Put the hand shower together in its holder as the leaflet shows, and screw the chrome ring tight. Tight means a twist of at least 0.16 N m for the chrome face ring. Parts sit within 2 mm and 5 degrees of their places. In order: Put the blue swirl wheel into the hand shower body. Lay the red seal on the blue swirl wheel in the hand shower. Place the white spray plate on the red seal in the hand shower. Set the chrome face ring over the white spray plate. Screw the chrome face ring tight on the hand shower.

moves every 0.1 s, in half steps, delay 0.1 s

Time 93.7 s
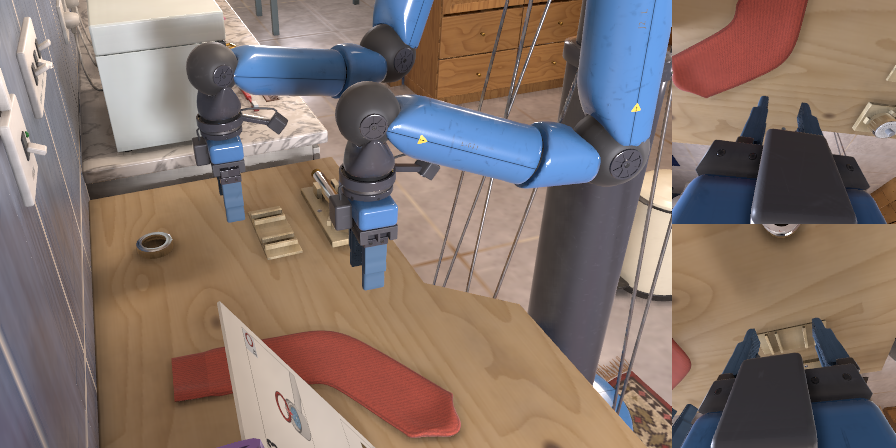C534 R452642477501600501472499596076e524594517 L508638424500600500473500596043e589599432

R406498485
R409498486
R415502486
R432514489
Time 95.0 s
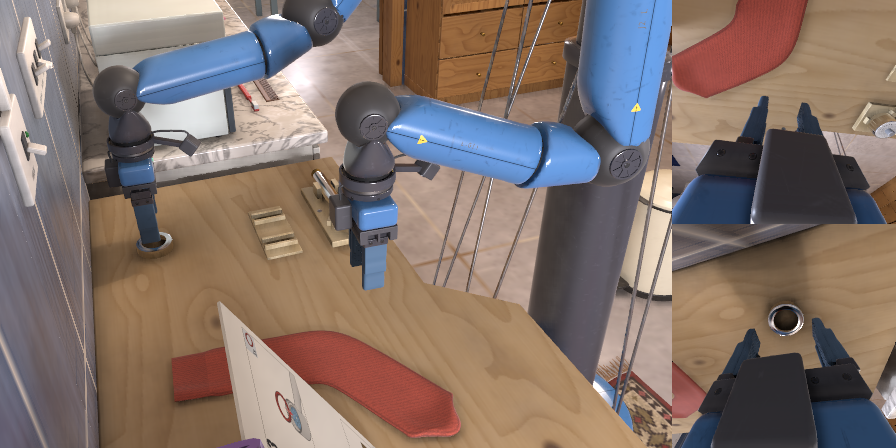C534 R421648472500600500472500596076e494573505 L508638424500600500473500596043e589599432

R507526502
R508530504
R508528504
R507526502
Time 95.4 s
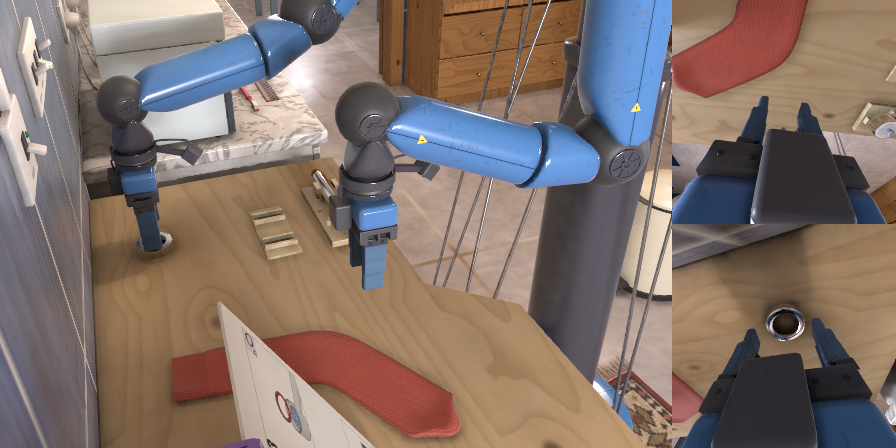C534 R421653473500600500472500596076e493572505 L508638424500600500472500596043e588599432

R506518501
R507510500
R508504501
hold
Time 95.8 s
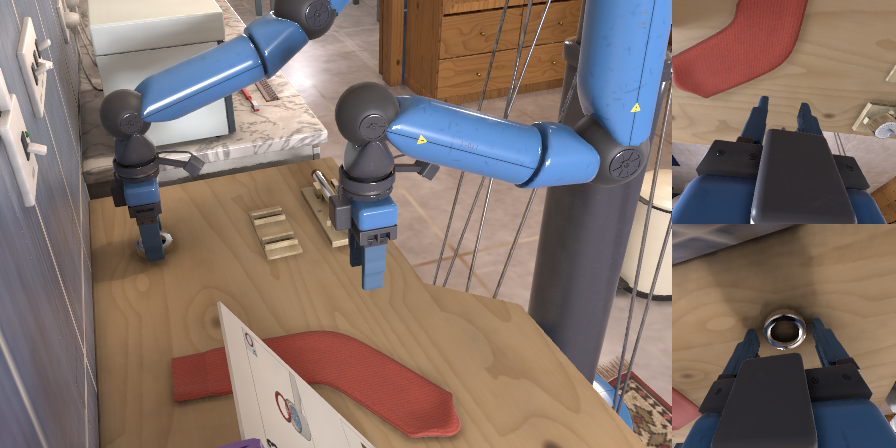C534 R421658473500600500473500596076e491570504 L508638424500600500473500596043e588599432

hold
R508496501500500500479
hold
R507498500
hold
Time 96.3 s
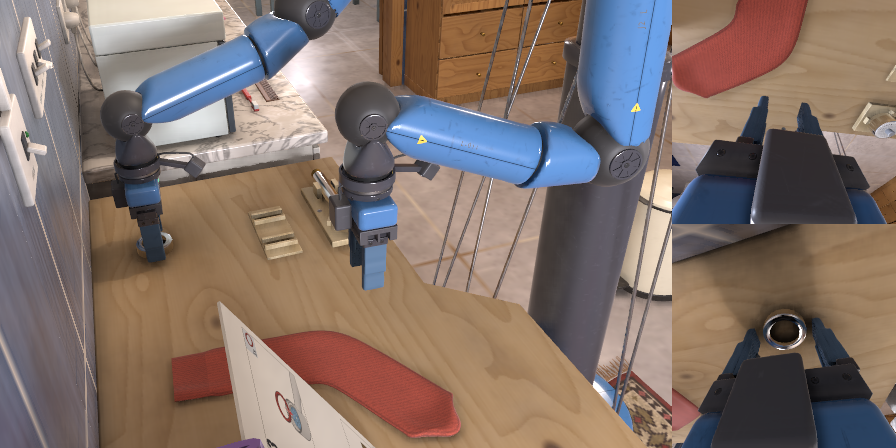C534 R421658473500600500473500596076e491570504 L508638424500600500473500596043e589599432

hold
hold
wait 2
R507496502500500500495
hold
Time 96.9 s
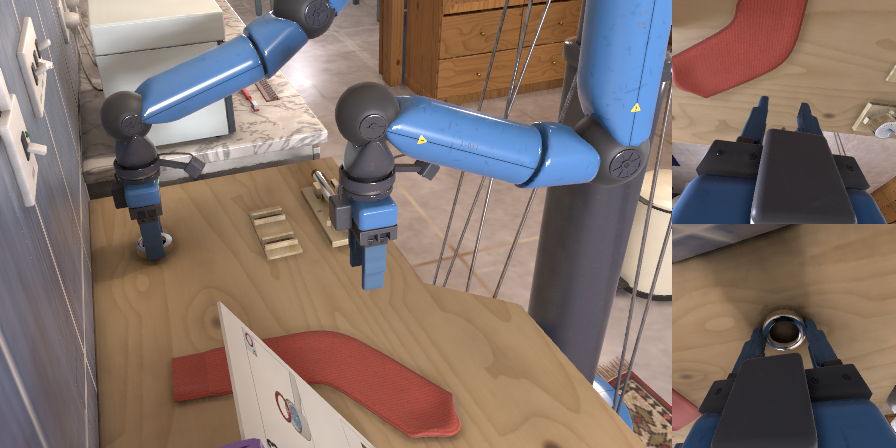C534 R421658473500600500473500596059e491570504 L508638424500600500473500596043e588599432

R505496504
hold
hold
R508496501
hold
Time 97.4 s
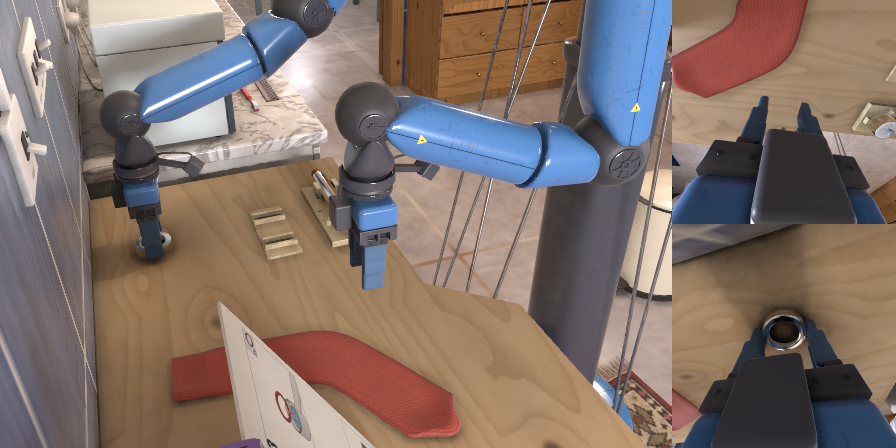C534 R421658473501600500473500596059e491570504 L508638424500600500472500596043e588599432

R508492501
R507476500
R507458500
R516442501
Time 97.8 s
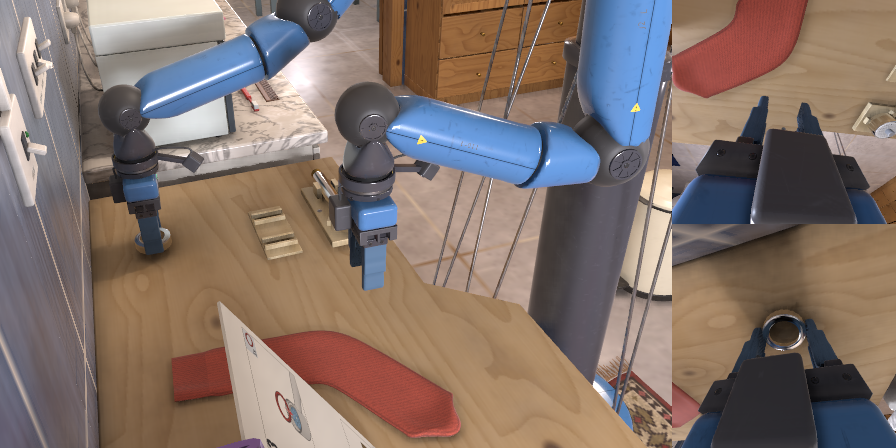C534 R421654473500600500473500596059e492571504 L508638424500600500473500596043e588599432

R528430504
R554444505
R583470508
R603492510
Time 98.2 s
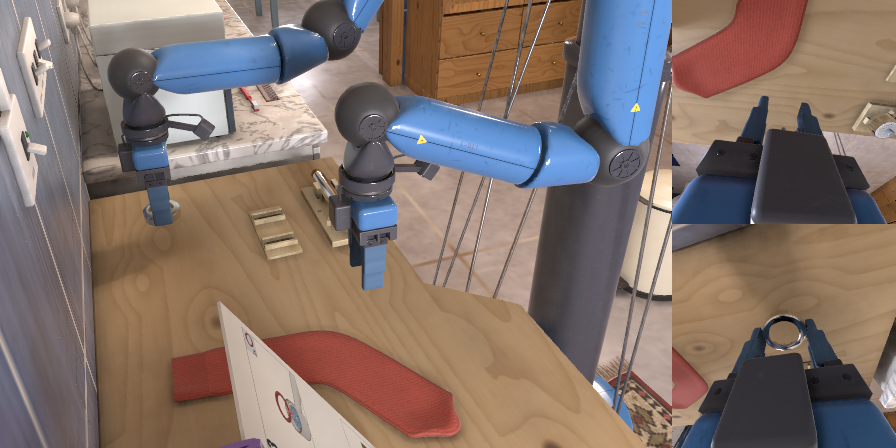C534 R429642474500600500473500596059e501580508 L508638424500600500472500596043e588599432

R608500511
R607502510
R607504510
R607504510
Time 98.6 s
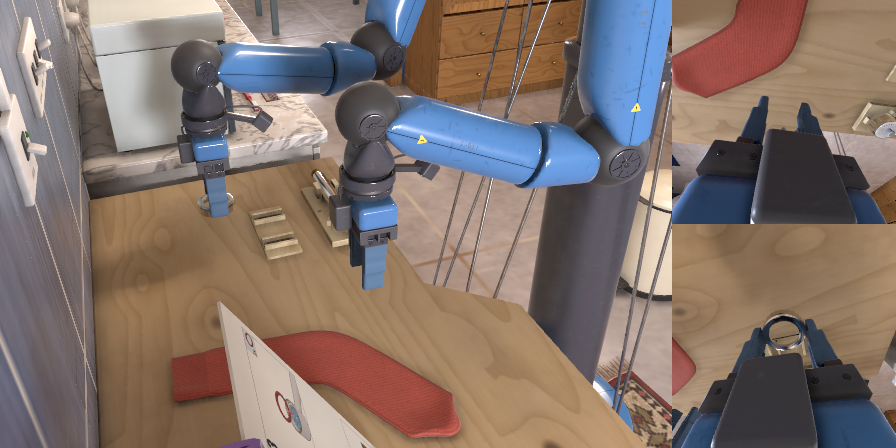C534 R454641478500600500473500596059e524594517 L508638424500600500472500596043e588599432

R607504510
R607504510
R607504510
R604502509
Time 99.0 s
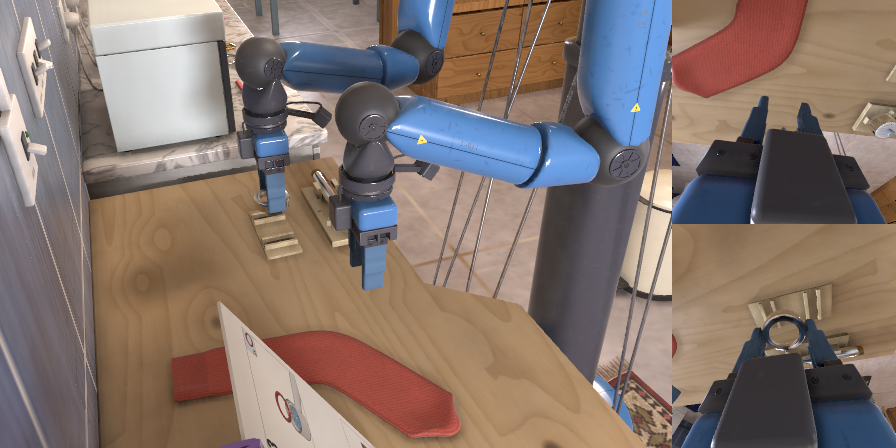C534 R474641480500600500473500596059e537598524 L508638424500600500472500596043e588599432

R600502507
R589504506
R574504505
R555502504
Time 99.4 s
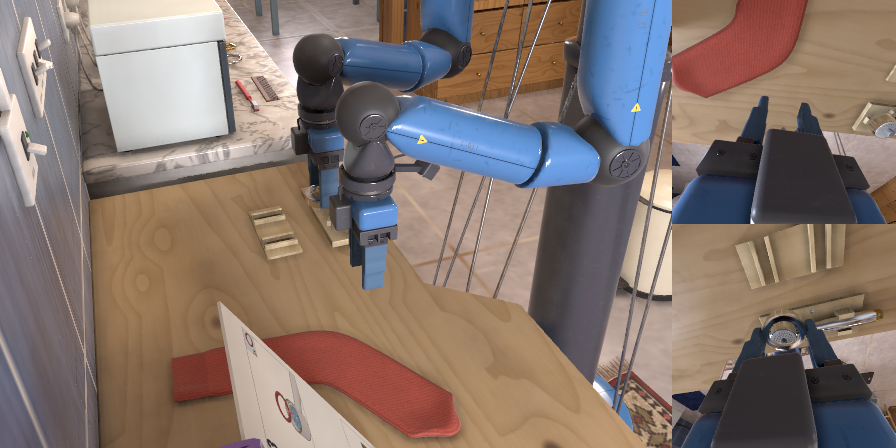C534 R496641483500600500473500596059e552600537 L508638424500600500472500596043e588599432

R537502502
R522502499
hold
hold
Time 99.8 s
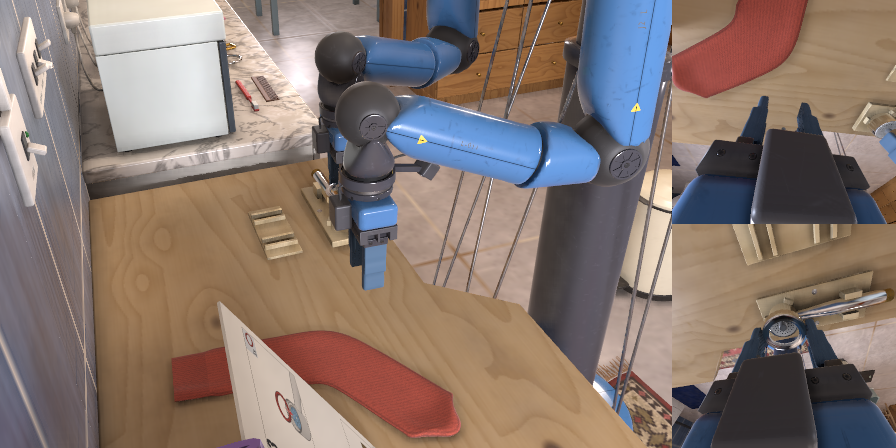C534 R501641483500600500473500596059e555599539 L508638424500600500473500596043e588599432

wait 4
R504502495
R504504495
R504504495
hold
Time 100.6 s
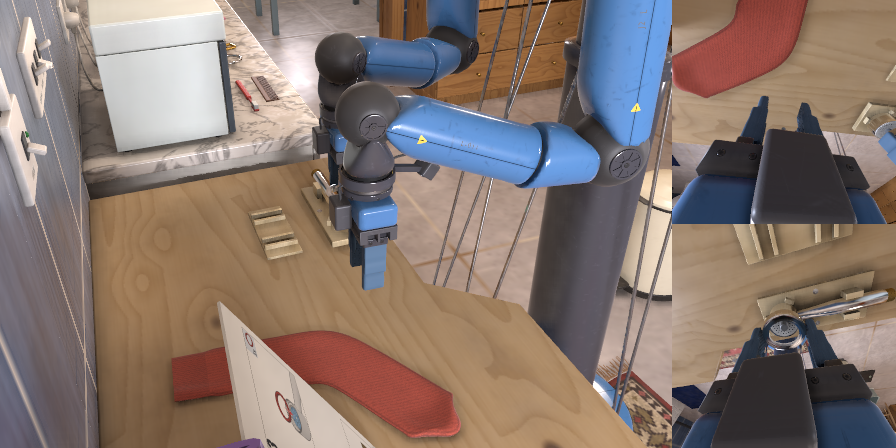C534 R501642483500600500473500596059e555599539 L508638424500600500473500596043e588599432

hold
hold
R506512498
R512522499
R510524500
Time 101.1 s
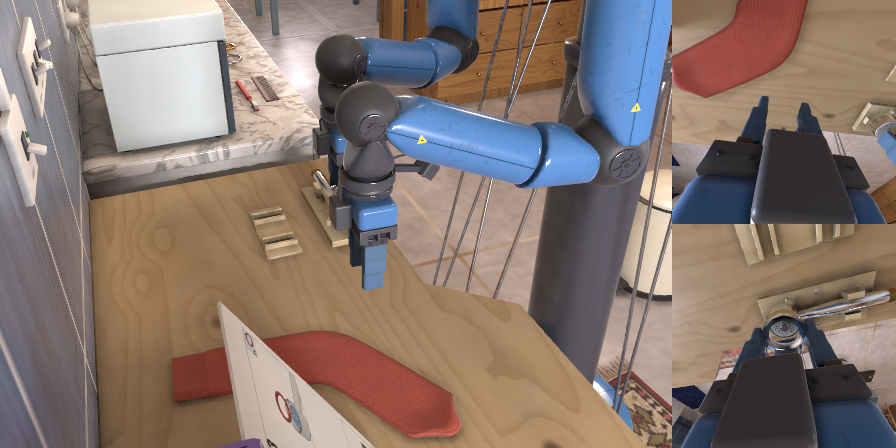C534 R501642483501600500473500596059e555599540 L508638424500600500473500596043e588599432

R506522498
R503520498
R503516498
R503512498
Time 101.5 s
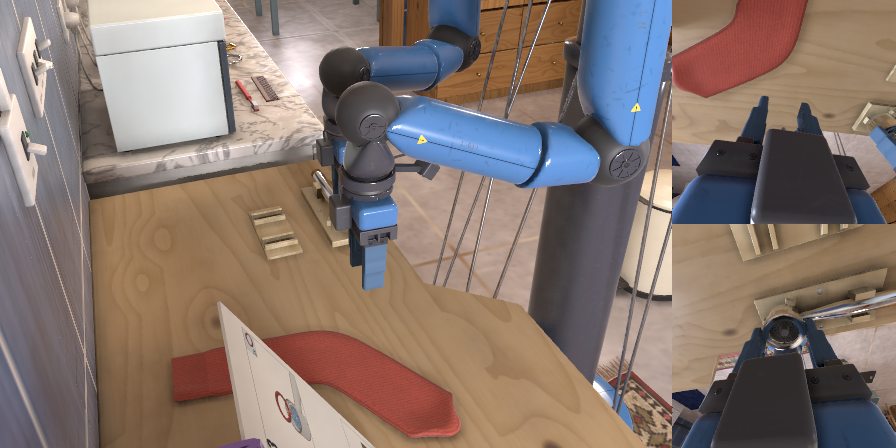C534 R502647483501600500473500596059e556599541 L508638424500600500473500596043e588599432

hold
hold
R503504498501542502500
R502506496500586500500
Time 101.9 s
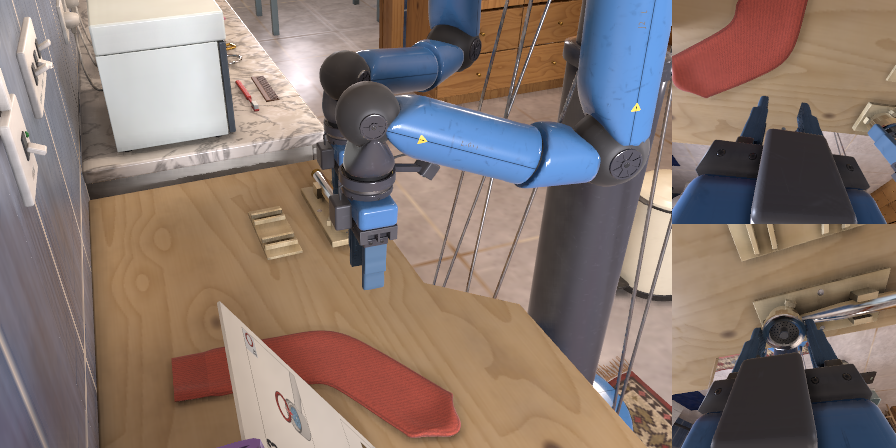C534 R502648483500600500473500596059e556599541 L508638424500600500473500596043e588599432

R504506495500602500500
R504504495500602500500
R502504496500602500500
R502504496500604500500
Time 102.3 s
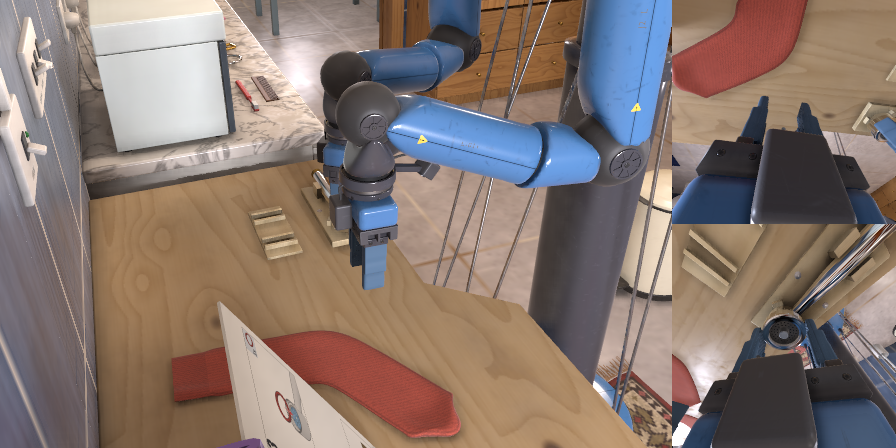C534 R502648483500600500549500587059e556599541 L508638424500600500473500596043e588599432

R502504496500604500500
R502504496500602500500
R502504496500602500500
R502504496500604500500
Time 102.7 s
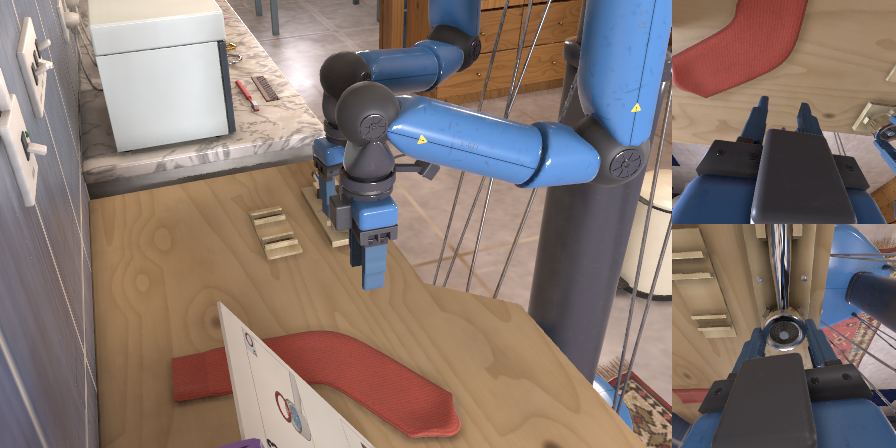C534 R502648483500600500596500528059e556599541 L508638424500600500473500596043e588599432

R502506496500604500500
R502504496500596500500
R502504496500560500500
R502504496500522500500
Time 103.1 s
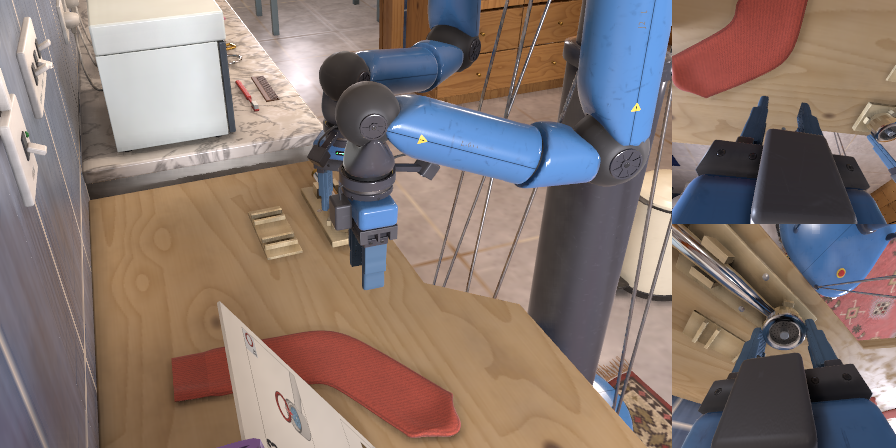C534 R502648483500600500591500458059e556599541 L508638424500600500473500596043e588599432

hold
hold
R502504496500500500514
R502504496500500500510
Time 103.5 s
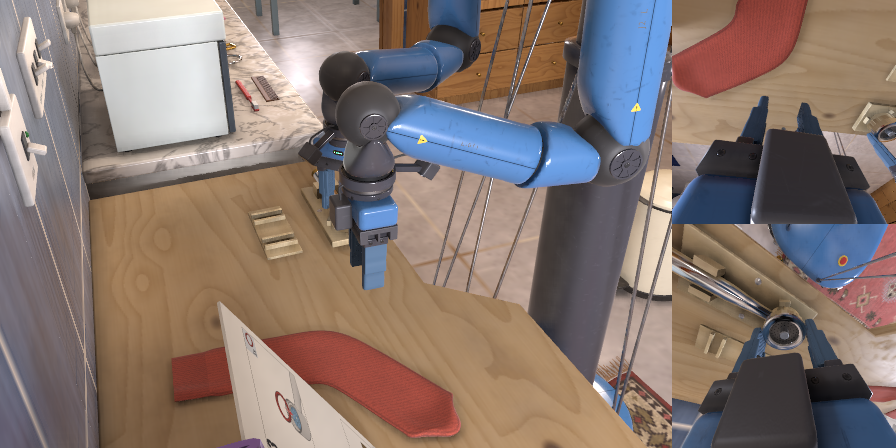C534 R502648483500600500589500454059e556599541 L508638424500600500473500596043e588599432

hold
hold
R503502498500494500500
R504502499500456500500
